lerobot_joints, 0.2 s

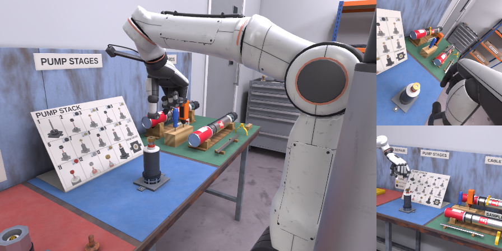R joints -13 -8 92 -66 100 41, 534 -16 1075, 1 0 -100, 53 -85 1, 28, tips 23 32 154, 23 101 156, 9 62 105, -14 58 93, -30 55 84. Torso joints 307. Camera -103 382 1281, 75 -60 -30, -62 -79 3
{"j1.pos": -12.7, "j2.pos": -8.1, "j3.pos": 92.2, "j4.pos": -66.2, "j5.pos": 100.1, "j6.pos": 40.5, "grip.pos": 21, "thumb_x.pos": 23.2, "thumb_y.pos": 31.7, "thumb_z.pos": 154.2, "index_x.pos": 23.4, "index_y.pos": 100.7, "index_z.pos": 155.9, "middle_x.pos": 9.1, "middle_y.pos": 62.3, "middle_z.pos": 105.1, "ring_x.pos": -14.1, "ring_y.pos": 57.6, "ring_z.pos": 93.2, "little_x.pos": -30.3, "little_y.pos": 55.0, "little_z.pos": 83.6, "t1.pos": 307.2}

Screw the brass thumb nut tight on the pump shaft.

{"j1.pos": -12.8, "j2.pos": -8.4, "j3.pos": 92.3, "j4.pos": -66.3, "j5.pos": 100.3, "j6.pos": 40.4, "grip.pos": 21, "thumb_x.pos": 23.4, "thumb_y.pos": 31.7, "thumb_z.pos": 154.2, "index_x.pos": 23.2, "index_y.pos": 100.7, "index_z.pos": 155.9, "middle_x.pos": 9.1, "middle_y.pos": 61.8, "middle_z.pos": 104.5, "ring_x.pos": -14.0, "ring_y.pos": 56.8, "ring_z.pos": 94.0, "little_x.pos": -30.1, "little_y.pos": 55.4, "little_z.pos": 83.9, "t1.pos": 307.2}
